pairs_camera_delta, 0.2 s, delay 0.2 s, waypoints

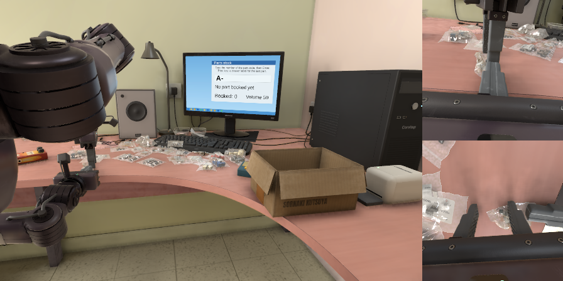R -429 79 849, -1 96 27, 37 26 -89, 44. L -413 99 791, -17 -23 96, 99 -4 16, 0. Camera 321, 1 -96 -26

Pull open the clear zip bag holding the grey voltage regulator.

R: position x=+1 y=+0 z=+0 rotation rx=+0.0 ry=+0.4 rz=+0.1 | L: position x=+0 y=+2 z=+0 rotation rx=-0.3 ry=+0.0 rz=-0.1
